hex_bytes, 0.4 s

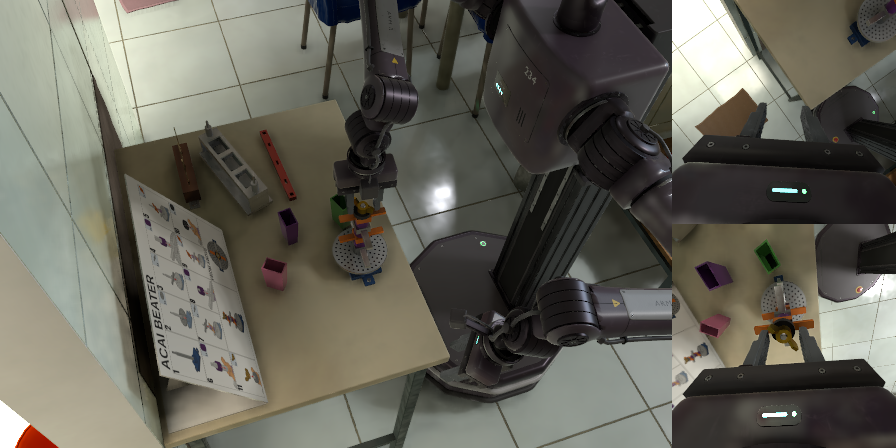R 58 1038 754, 0 100 0, 98 0 19, 42. L 205 1057 439, -39 90 17, 38 -1 93, 48. Base. Camera 1240, 0 83 56, 100 0 0

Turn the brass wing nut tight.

8327FC6E98007EC7E17888008008008008008008F7800800800
